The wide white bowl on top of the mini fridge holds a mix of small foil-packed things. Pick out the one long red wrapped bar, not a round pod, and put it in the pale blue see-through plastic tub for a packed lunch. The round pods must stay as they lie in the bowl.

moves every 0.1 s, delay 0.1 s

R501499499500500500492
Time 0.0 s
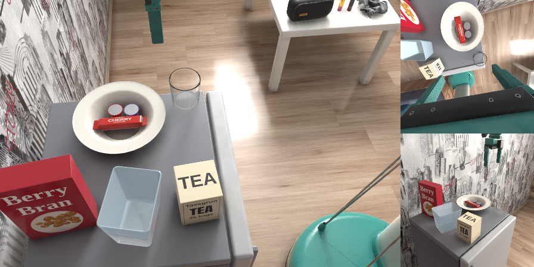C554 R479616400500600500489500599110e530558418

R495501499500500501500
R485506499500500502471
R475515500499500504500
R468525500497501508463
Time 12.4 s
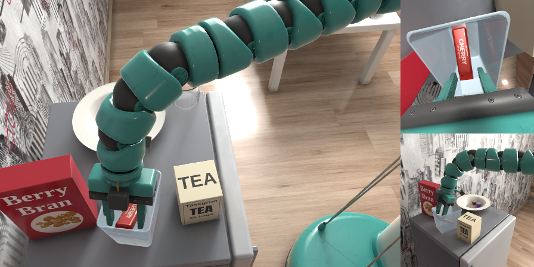C554 R464674323492596472599505491048e516600369

R503476504
R503462506
R503453508500500500516e501475511
R502450508
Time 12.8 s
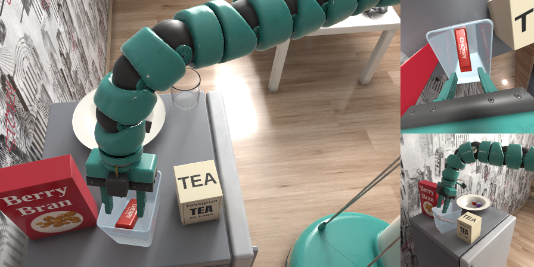C554 R465660326491596472599506491048e518592373

R504453507500499499522
R503463505
R502473503
R503486501
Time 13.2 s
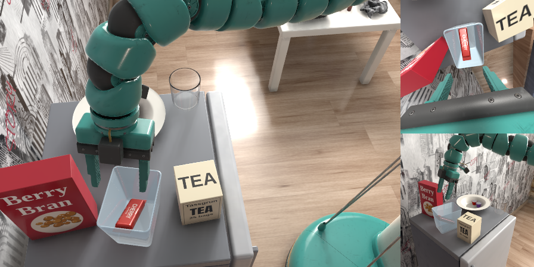C554 R466644329492596472599506491070e518585376

hold
hold
R501499499
hold
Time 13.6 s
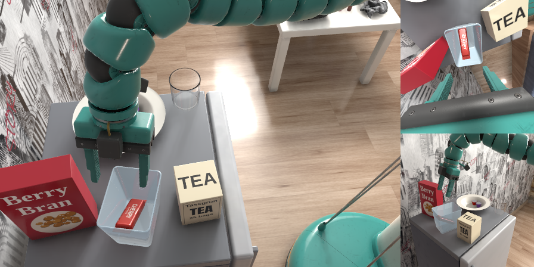C554 R466643329493596472600505492070e518585376

hold
hold
hold
hold
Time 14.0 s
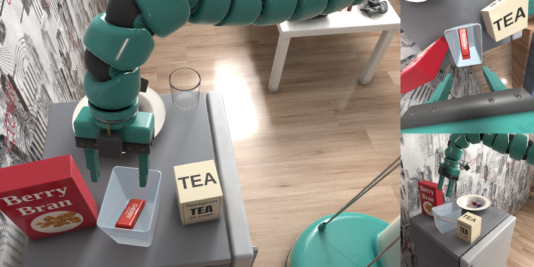C554 R466643329493596472600505492070e518585376

hold
hold
hold
hold
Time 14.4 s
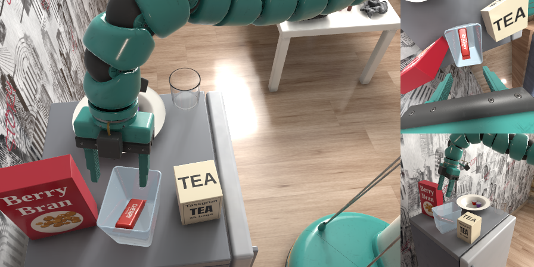C554 R466643329493596472600505492070e518585376

done
